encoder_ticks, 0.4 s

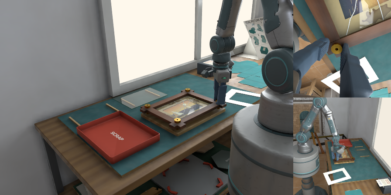R joints 8 24 139 -5 14 113, 390 -54 71, 5 -3 -100, 90 -44 6, 32. Torso joints 227. Base. Camera -416 672 557, 83 -39 -40, -45 -89 -6
2137,2323,3629,1997,2203,3331,32,227,0,0,2048

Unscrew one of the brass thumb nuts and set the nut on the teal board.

2133,2325,3627,1910,2227,3907,28,227,0,0,2048
